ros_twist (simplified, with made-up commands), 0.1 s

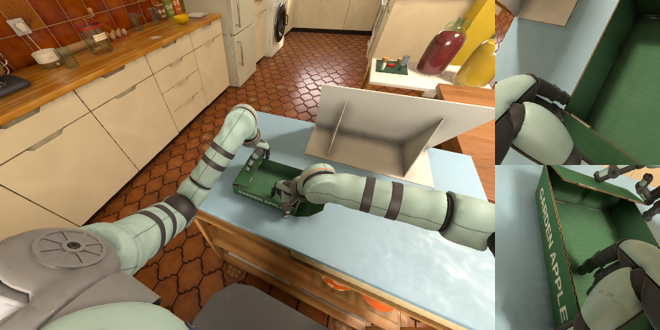R 427 103 18, -23 5 -97, 67 73 -12, 53, tips 18 -6 103, 13 82 106, 5 37 63. L 519 215 60, -26 10 -96, -90 32 28, 61, tips 13 11 103, 12 -90 103, 5 -37 63. Base. Camera 141 36 544, 56 33 -76, 44 -90 -7

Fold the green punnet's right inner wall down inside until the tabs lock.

right_twist: {linear: {x: 0.000, y: 0.000, z: 0.000}, angular: {x: 0.00, y: 0.00, z: 0.00}}
right_gripper: {position: 0.048}
right_thumb: {thumb_x: 0.000, thumb_y: 0.000, thumb_z: 0.000}
right_index: {index_x: 0.000, index_y: 0.000, index_z: 0.000}
right_middle: {middle_x: 0.000, middle_y: 0.000, middle_z: 0.000}
left_twist: {linear: {x: 0.000, y: -0.032, z: -0.033}, angular: {x: -0.09, y: -0.69, z: -0.10}}
left_gripper: {position: 0.060}
left_thumb: {thumb_x: 0.000, thumb_y: 0.000, thumb_z: 0.000}
left_index: {index_x: 0.000, index_y: 0.000, index_z: 0.000}
left_middle: {middle_x: 0.000, middle_y: 0.000, middle_z: 0.000}
cmd_vel: {linear: {x: 0.000, y: 0.000}, angular: {z: 0.00}}
